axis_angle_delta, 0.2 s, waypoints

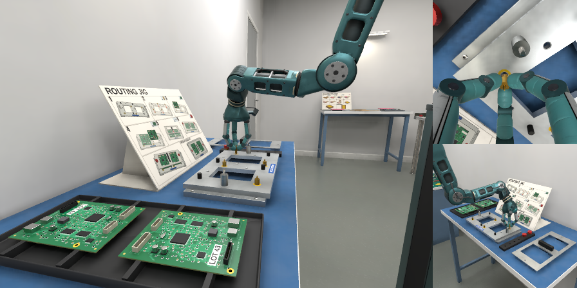R 465 -63 55, 0 0 -100, -48 88 0, 7, tips 0 -13 151, 11 6 151, -9 5 152. Base. Camera 188 687 232, 42 -88 -21, -90 -43 -2

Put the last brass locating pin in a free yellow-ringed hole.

position: 0.0 0.0 -0.8; gripper: 0.0; thumb: 0.0 0.5 -0.2; index: -0.8 -0.4 -0.4; middle: 0.8 -0.5 -0.4
base: 0.0 0.0 0.0
